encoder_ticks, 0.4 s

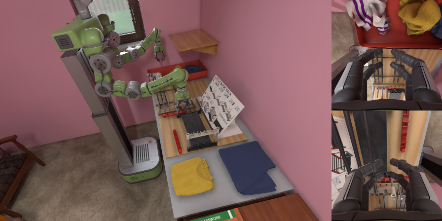R joints 8 -18 75 51 126 138 -61, 493 -264 228, 1 -4 -100, -100 0 -1, 14, tips 18 -15 147, 18 15 147, -18 15 146, -18 -14 146. L joints 36 -7 83 35 122 146 -95, 446 462 293, 0 0 -100, 100 0 0, 18, tips 18 17 147, 18 -17 146, -18 -17 146, -18 17 146. Torso joints 831. Base. Camera 323 -1078 952, 4 75 -66, 98 -17 -13
2138,1848,2906,2624,3478,3613,1358,14,18,-15,147,18,15,147,-18,15,146,-18,-14,146,2460,1971,2994,2452,3436,3705,973,18,18,17,147,18,-17,146,-18,-17,146,-18,17,146,831,0,0,2048

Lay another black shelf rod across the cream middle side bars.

1989,1751,2934,2713,3445,3664,1470,21,18,-19,147,18,18,147,-18,19,147,-18,-18,147,2459,1972,2993,2451,3437,3705,973,18,18,16,146,18,-17,146,-18,-17,146,-18,17,146,831,0,0,2048
